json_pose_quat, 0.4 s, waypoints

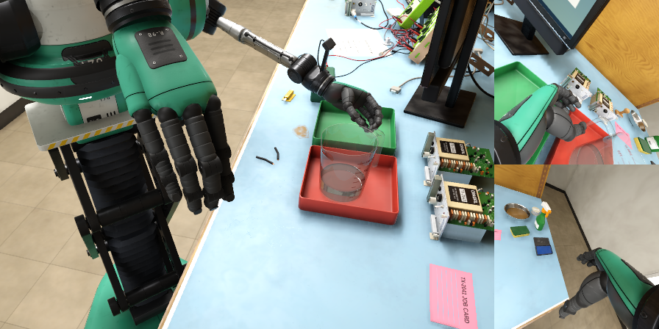R 552 9 1297, 0 0 -100, 100 0 0, 96, tips 15 -12 123, 21 106 124, 4 106 125, -13 107 122, -28 104 102. L 302 553 1016, 92 -26 -30, -20 -96 21, 30, tips 15 -25 124, 21 -69 125, 4 -70 125, -12 -70 121, -28 -72 109. Camera 866 -110 1557, -67 39 -63, 51 86 -1
{"right": {"position": [0.552, 0.009, 1.297], "rotation": [0.001, -0.707, -0.708, 0.000], "gripper": 0.096, "thumb": [0.015, -0.012, 0.123], "index": [0.021, 0.106, 0.124], "middle": [0.004, 0.106, 0.125], "ring": [-0.013, 0.107, 0.122], "little": [-0.028, 0.104, 0.102]}, "left": {"position": [0.302, 0.553, 1.016], "rotation": [0.148, 0.807, -0.021, 0.572], "gripper": 0.030, "thumb": [0.015, -0.025, 0.124], "index": [0.021, -0.069, 0.125], "middle": [0.004, -0.070, 0.125], "ring": [-0.012, -0.070, 0.121], "little": [-0.028, -0.072, 0.109]}}

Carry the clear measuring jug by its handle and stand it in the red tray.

{"right": {"position": [0.553, 0.009, 1.297]}, "left": {"position": [0.270, 0.573, 1.048], "rotation": [0.148, 0.806, -0.021, 0.572], "gripper": 0.031, "little": [-0.028, -0.073, 0.109]}}
